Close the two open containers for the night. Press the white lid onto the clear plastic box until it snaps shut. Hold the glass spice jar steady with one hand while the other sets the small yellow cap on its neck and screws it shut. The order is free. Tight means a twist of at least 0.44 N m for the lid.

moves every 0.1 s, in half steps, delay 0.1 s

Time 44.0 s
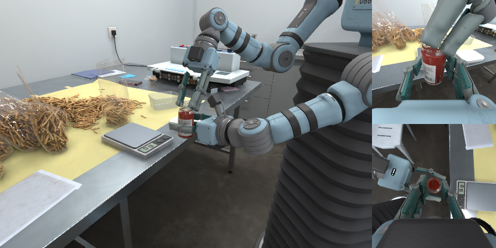C525 R505549405471583452415500552032e574526446 L502565405435521573575500566052e591523364

hold
hold
hold
hold
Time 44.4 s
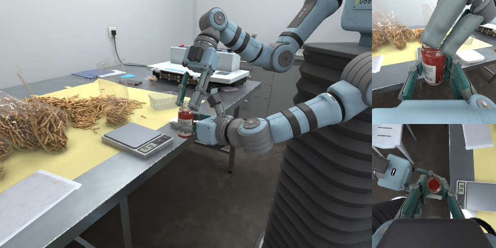C525 R505549405471583452415500552032e574526446 L502565405435521573575500566041e591523364

R502500501500500500527
hold
hold
hold
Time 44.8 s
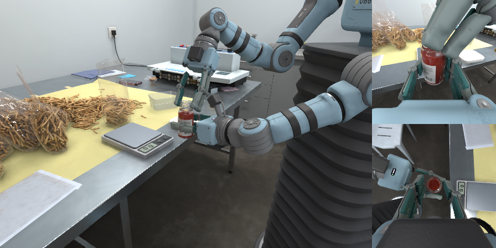C525 R505549405471583452415500552054e574526446 L502565405435521573575500566041e591523364

hold
hold
R501490503
R504476506
R504460521
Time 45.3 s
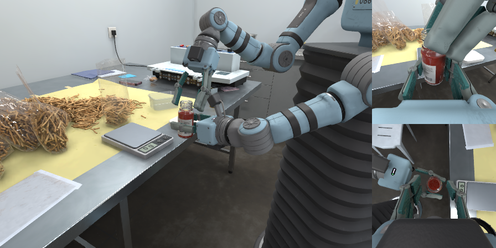C525 R505548405471583452415500552060e574526446 L502565405435521573575500566041e591523364

R502448542
R496458568500500500540
R490488589498500499540
R490518604497500501540
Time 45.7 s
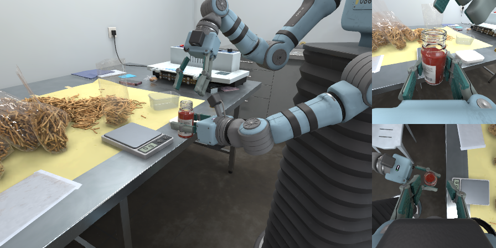C525 R505540413470583453415500552060e571525452 L502565405435521573575500566041e591523364

R498542601496498500540
R506558597495498502532
R508560592497500503500
R510562593497500503500
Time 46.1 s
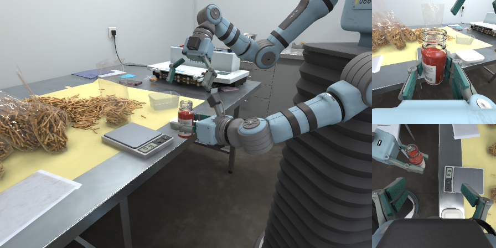C525 R504547434470581450414501552120e574528475 L502565405435521573575500566041e591523364

R511562591497500503500
R510562593496502505500
R508560592496502505500
R508562592497500503500
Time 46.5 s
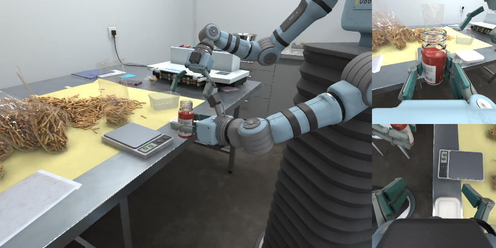C525 R506562456468578447414500552119e584527497 L502565405435521573575500566041e591523364

R510562593497500503500
R509560590497500503500
R510560588497502503500
R508550572498502504500
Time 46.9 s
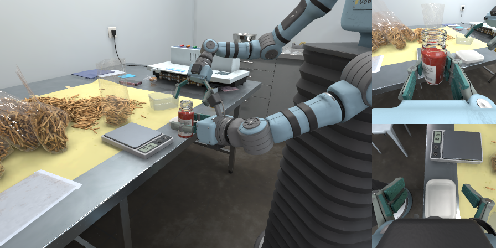C525 R507573473467576444414501551119e586524504 L502565405435521573575500566041e591523364

R506536554
R503522529500500500500
R503510510500500500500
R500502500
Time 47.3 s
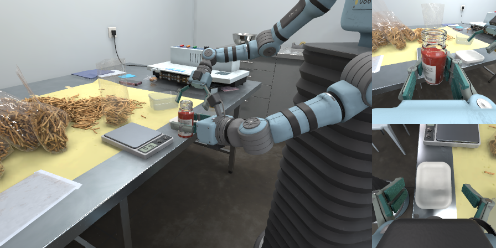C525 R509581485466574442414500551119e585521505 L502565405435521573575500566041e591523364

hold
hold
L502500501
L500502500e500502500
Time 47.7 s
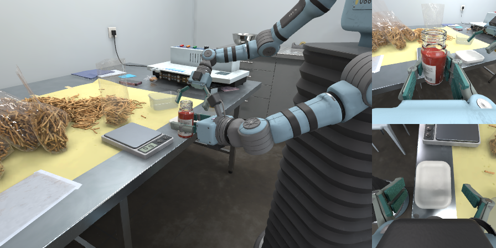C525 R509581485465574442414500552119e585522505 L502565405435521573575500566041e591523364

R501498498 L500506500e498506499
Re506510507 L500510500e498512499
Re505512509 L500514500e500516500
Re506514511 L500518500e500520500
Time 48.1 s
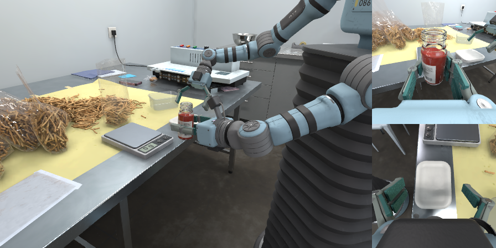C525 R509581485465574443414500552119e585523506 L502567405435521573575500566041e591524364

R500498500e506518511 L500520500e500524500
Re506520513 L500524500e500526500
Re507520516 L501528498e500530500
Re507522516 L501530498e500532500
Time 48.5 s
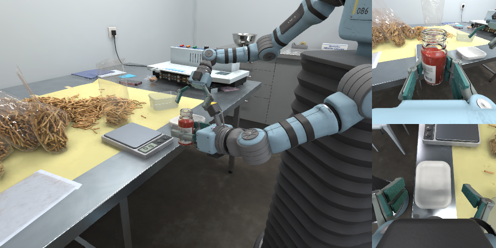C525 R509581485465574443414500552119e587526508 L502572405435521573575500566041e591528364

Re506524517 L500534500e500536500
Re506524517 L500536500e500538500
Re503524519 L500536500e500540500
Re503524519 L500540500e498538499
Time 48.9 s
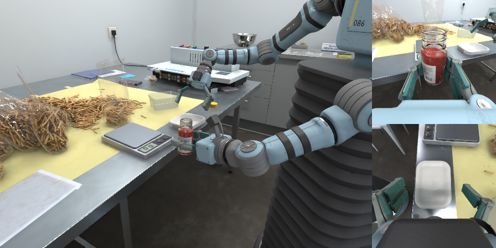C525 R509581485465574443414500552119e588531512 L502580405435521573575500566041e591536364

Re501524518 L500542500e496538498
Re501524518 L498544499e493536497
Re501524518 L500544500e494538498
Re500522517 L500544500e493534497
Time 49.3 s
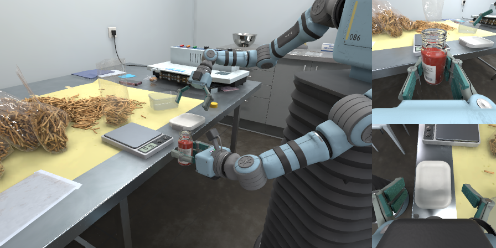C525 R509581485465575443414500552119e589536515 L502589405435521573575500566041e590543364

Re500522515 L501548498e489530495
Re498522514 L501548498e485528494
Re498520514 L498540499e494534498
Re497520514 L500540500e498540499
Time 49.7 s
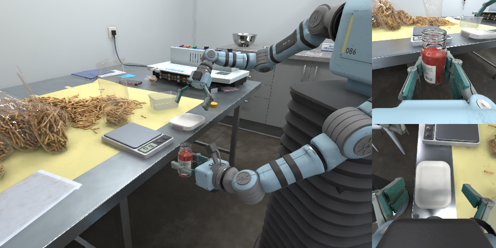C525 R509581485465574443414500552119e589542520 L502600405435521573575500566041e588552363

Re497520514 L500540500e498540499
Re497520512 L500540500e500542500
Re495520511 L500538500e502544501
Re495520511 L500540500e502544501
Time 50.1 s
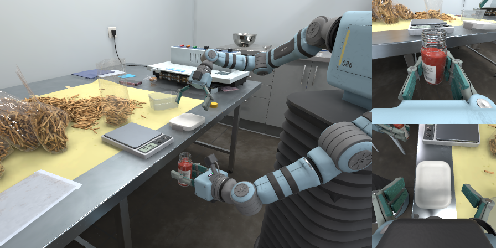C525 R509581485465574443414500552119e588545522 L502607405435521573575500566041e588559363

Re496522509 L500540500e502544501
Re494522509 L500540500e506550502
Re494522509 L500538500e509554504
Re495524507 L500534500e514556503
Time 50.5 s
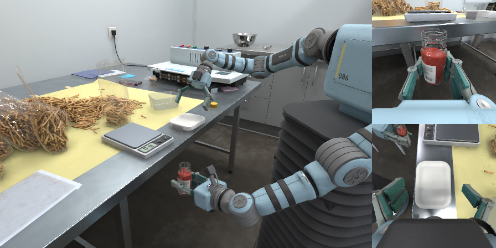C525 R509581485465574443414500552119e588549524 L502615405435521573575500566041e589568363

Re493524506 L501532498e516556504
Re494522504 L501530498e509544504
Re495518502 L502526501e502532501
Re496516500 L502522501e500524500
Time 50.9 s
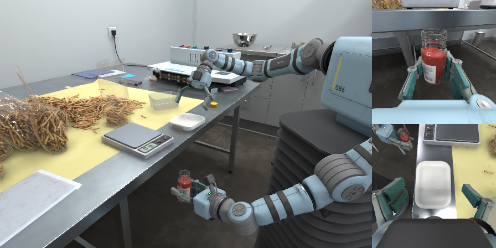C525 R509581485465574443414500552119e586554525 L502622405435521573575500566041e591579364

Re497514501 L500520500e500520500
R500502500 L501518498e498516499
L501514498e500514500
L500508500e500510500
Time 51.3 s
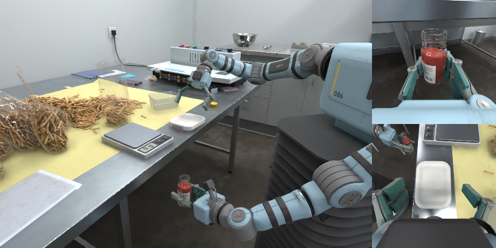C525 R509581485466574443414500552119e585557525 L502626405435521573575500566041e591583364

L500506500e500506500
Le500502500
hold
hold
R503518497
